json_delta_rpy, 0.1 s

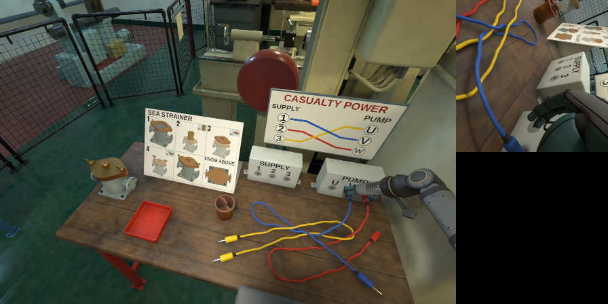R 556 -172 105, 34 -12 -93, 13 99 -8, 55, tips 13 6 104, 17 73 105, 4 74 105. Base. Camera 19 178 754, 70 17 -70, 24 -97 0

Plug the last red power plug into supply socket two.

{"arm": {"position": {"x": -14.4, "y": -8.0, "z": -2.1}, "rotation": {"roll": 0.9, "pitch": -0.4, "yaw": -4.1}, "grip": 0.71}}
